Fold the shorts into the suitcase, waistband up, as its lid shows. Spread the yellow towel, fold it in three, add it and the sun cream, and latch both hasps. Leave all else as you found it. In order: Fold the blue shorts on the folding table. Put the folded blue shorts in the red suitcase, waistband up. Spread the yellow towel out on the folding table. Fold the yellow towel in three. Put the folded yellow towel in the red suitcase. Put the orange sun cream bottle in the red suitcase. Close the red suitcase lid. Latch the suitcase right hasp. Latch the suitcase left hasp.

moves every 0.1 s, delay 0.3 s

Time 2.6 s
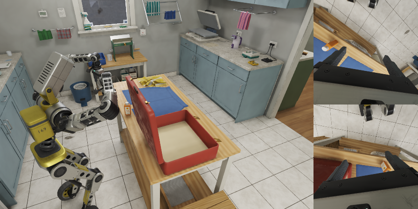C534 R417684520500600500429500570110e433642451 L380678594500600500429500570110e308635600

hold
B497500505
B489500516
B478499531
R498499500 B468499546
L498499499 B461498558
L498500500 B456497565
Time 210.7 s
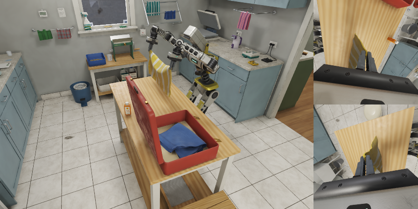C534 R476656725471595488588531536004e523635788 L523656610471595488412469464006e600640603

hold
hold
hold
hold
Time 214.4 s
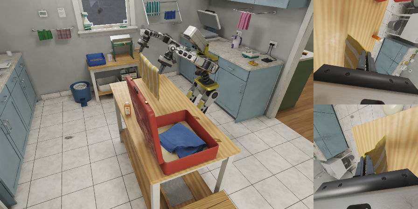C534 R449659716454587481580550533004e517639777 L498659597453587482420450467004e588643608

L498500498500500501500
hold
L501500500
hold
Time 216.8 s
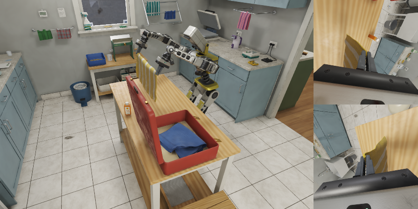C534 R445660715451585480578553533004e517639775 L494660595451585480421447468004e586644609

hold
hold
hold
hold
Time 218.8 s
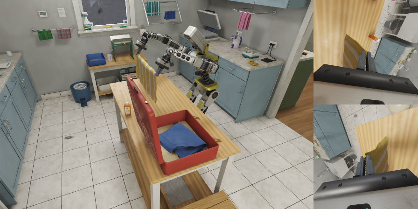C534 R444664715451585480578553533004e516641776 L493664594451585480421447468004e587645607

R505516504 L506516501e509506491
R511515506 L512515503500500500500
R519514509500501499500 L520513507500500499500
R524514511500501498500 L525514509501500498500
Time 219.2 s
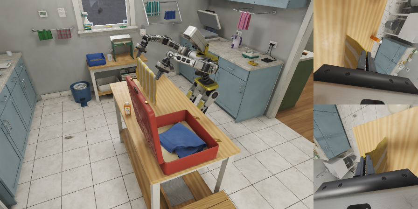C534 R445671715451585480578553533004e516644780 L494672594451585480421447468004e590648604

R527515512501500498500 L528516510501500498500
R528517513501500498500e507503523 L528518511501500498500
R528521513501500498500e507504522 L529521511501500497500
R529524513501500497500e507507521 L530524511501499497500
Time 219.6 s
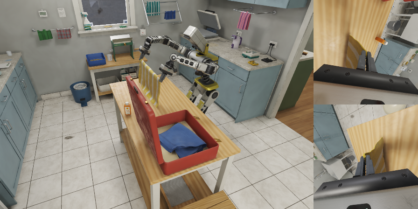C534 R455678719453586480580551533004e518646790 L504678598453586481420449467004e599651598

R530526513502500497500e507508520 L531527511501499497500
R531528513502500497500 L532529511501500496500
R531529514501500496500 L532529512501500496500
R531530514502500496500 L531530512501500496500
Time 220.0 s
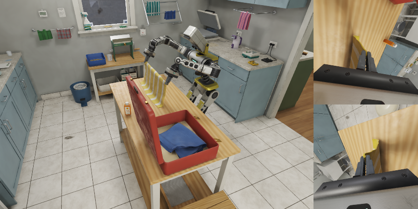C534 R467689725456588482581547534004e521649800 L517689604456588482419452466004e609656594

R530530513502501496500 L531530512502500495500
R529530513502501495500 L530530511502500495500e518508497
R528530513502500495500 L529531511502500495500
R528530512503500495500 L528530511502499494500
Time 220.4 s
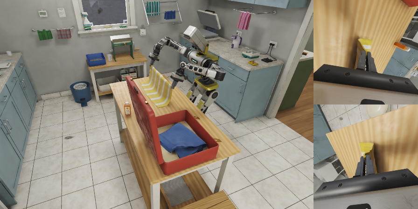C534 R481701730461590484584543534004e524655808 L530701609461591484416458466004e618661591

R527530512503500494500 L528530510502499494500
R525529511503500494500e504507507 L526529509502500494500
R523528511502500495500e504507505 L524528509502500494500
R521525509502500495500 L522526508502500495500
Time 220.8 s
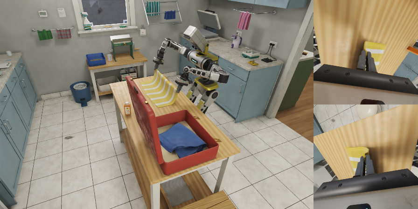C534 R493714735467594486586535536004e526660813 L543715614467594487414465464004e626666590

R519523509502500495500 L520523507501500495500
R517521508502500496500 L518521506501500496500
R515519507502500497500 L515518505501500496500
R513517506502500497500 L513517504501500496500
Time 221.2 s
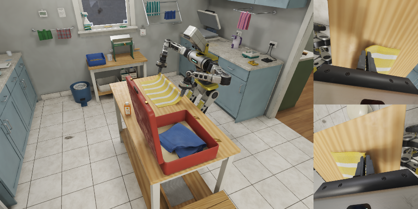C534 R502726739474596489589528537004e528663816 L552726618474596489411472464004e630669590

R511515506502500497500 L512515504501500497500
R510514505502501497500 L511513504501499497500
R509511504 L509511503
R507509504501500498511 L508510502501500498511
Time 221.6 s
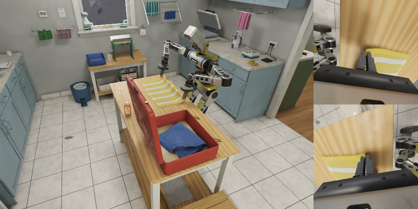C534 R507732741477597490589525537004e528666817 L557733620477597491410476464004e632671590

R507506504501500498500 L508506502
R507502503501500499514 L507502502500500499515
R509500504501500498500 L509500504500500497500
R511499505502500496506 L511499505501500496506
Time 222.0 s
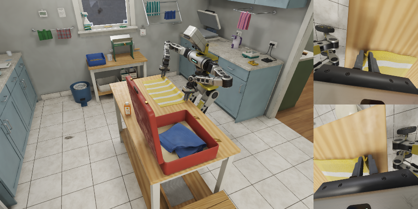C534 R512737743480598492590521537015e529668818 L562737622480598492410479463015e634673590

R512497505502500495500 L511497505502500495500
R512495504502500494504 L512495504503500494504
R508488503503500493500e500492500 L509487504503500494500
R504478502503500494505e500488498 L505478502503500494505
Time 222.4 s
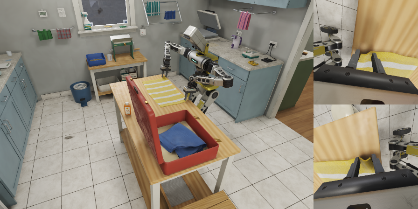C534 R516737745485599494591516537036e530668819 L566737623485599494409484462036e635673590

R499469500502500495500 L499470499502500494500
R494463498502500495505 L494464498502500495505e488484500
R489461495502500495500 L489461496502500495500
R487464494502500496500 L486463494501500496500
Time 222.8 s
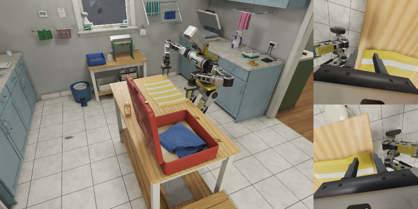C534 R519730746493600497592507538045e530665819 L569730624493600498408493462045e635672590

R492478496 L491478497
L497493499501500499500
R500500500500500500500
L500501500500500500500
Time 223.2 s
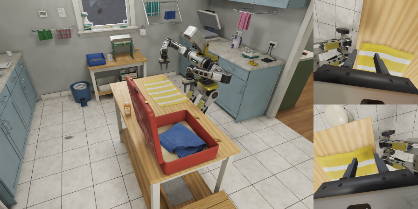C534 R514713744500600500593500538050e528658815 L564713622500600500407500462050e628665590

B500500501
B500500509
B500500524
L501500499 B500500540
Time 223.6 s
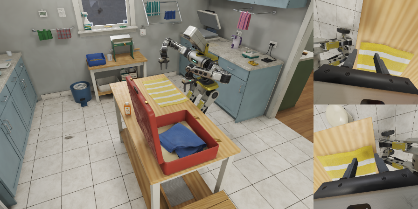C534 R514713744500600500593500538050e528658815 L564713622500600500408500462050e628665590

R500500499 B500500553
B500500562
R500500499 B500500565
B500500564
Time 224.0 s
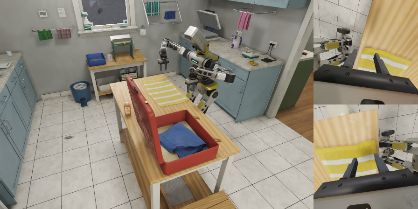C534 R512713732500600500588500548050e518658804 L575713617500600500412500452050e643665592

B500500558
B500500548
B500500534
R500500501 B500500517
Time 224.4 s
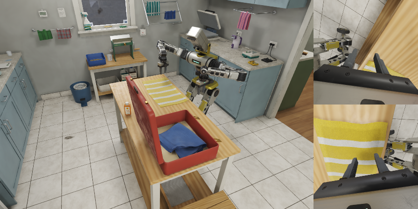C534 R511713714500600500578500562050e506658788 L594713612500600500422500437050e662665598

hold
R499500501 L499500500
hold
hold
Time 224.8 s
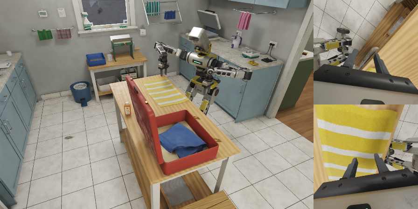C534 R512713705500600500572500569050e499658776 L603713610500600500428500431050e675665604

hold
R497500490500497501500 L497501501499505500500
R493500480500493502500 L493503502499510500500
R491501474500491503500 L490504503499512500500
R490500472500491503500 L490504503499513500500
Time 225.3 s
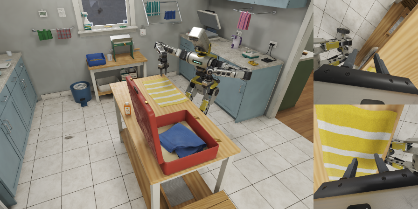C534 R512713706500600500573500569050e499658777 L603713610500600500428500431050e674665604

R489500469500490503500 L489504504498515500500
R489501466500488504500 L488505504498517500500
R489502464500487504500e499492466 L487505504498518500500
R489501462500487504500 L486506504498518501500
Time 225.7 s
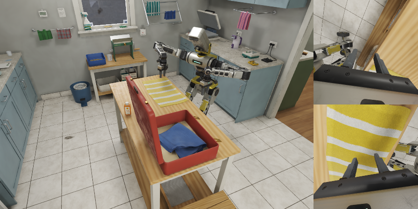C534 R508713695496600500564502577050e497655766 L599715612500600498417499445050e670664602

R489501461500487504500 L486506505498519500500
R490502460499486504500 L485506505498521500500
R491503459499485505500 L484506506498521500500e484496497
R493504458500485505500 L484506506498521500500e483494498
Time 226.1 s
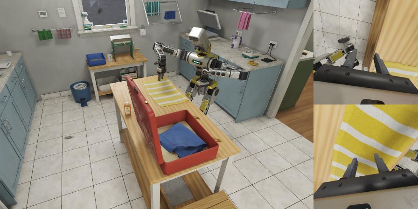C534 R503714677490599500545505589050e496652746 L592717614499600495404497473050e662663600

R494505458500485505500 L484506505498522501500
R496505459499485505500 L484506505498522501500
R498506459499484505500e511504467 L483506506497522500500
R500507460500484505497e513505467 L483506506497522500497
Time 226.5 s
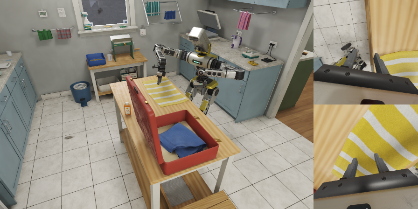C534 R499715659484599497524507597050e499654730 L585720616497600492400497505050e655662599

R502508461500485505500e515505468 L484507506498522500500
R504509462499485505500e515508470 L484507505498522501500
R505509464499485505500 L484506506498521501500
R507509466500486505500 L484506506498520500500
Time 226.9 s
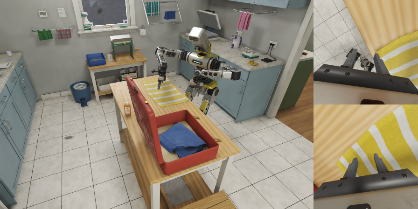C534 R499718641478597492499508600047e505656715 L578723619494599490408498539047e647662598

R508509467500487505500 L485505505498520500500
R509509469499487504500 L486505505498519500500
R509509471499487504500 L487505505498518500500
R509509473500488504500 L487505505498517500500
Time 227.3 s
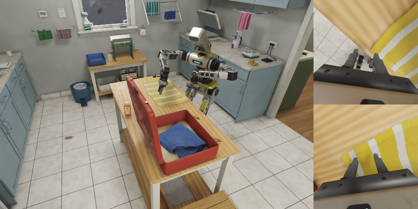C534 R501722625473596487476507597047e512661702 L571726621491599490425500566047e641663598

R509509475500489503500 L488505504498516501500
R509508477500490503500 L490505504499514501500
R507506480499491503500 L491503504499512500500
R507506483499493503500 L492502503499511500500e492496502
